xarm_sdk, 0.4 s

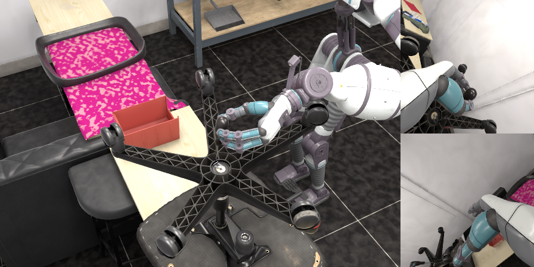R 548 -176 730, 40 85 -33, 83 -49 -26, 119, tips 21 -14 152, 30 130 154, 6 130 155. L 798 535 581, 84 -50 -20, -46 -86 20, 25, tips 21 -34 153, 29 -79 154, 6 -79 154. Camera 1181 1246 1388, -28 -64 -72, -90 43 -3
right.set_servo_cartesian([548.1, -176.4, 730.3, -142.3, -65.3, 24.3])
right.set_gripper_position(850)
right.move_thumb(21.3, -13.6, 151.9)
right.move_index(29.9, 129.6, 153.6)
right.move_middle(5.8, 130.2, 154.5)
left.set_servo_cartesian([798.0, 535.0, 580.6, 135.5, -73.4, 15.2])
left.set_gripper_position(179)
left.move_thumb(20.9, -33.5, 152.8)
left.move_index(29.5, -78.6, 154.3)
left.move_middle(6.3, -79.4, 153.9)

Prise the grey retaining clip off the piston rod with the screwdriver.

right.set_servo_cartesian([547.8, -176.3, 730.3, -142.3, -65.4, 24.4])
right.move_thumb(21.2, -13.5, 151.9)
left.set_servo_cartesian([798.1, 531.3, 581.2, 139.8, -73.8, 11.2])
left.set_gripper_position(72)
left.move_thumb(23.4, -61.3, 143.8)
left.move_index(29.1, -60.7, 148.3)
left.move_middle(6.7, -69.4, 149.9)
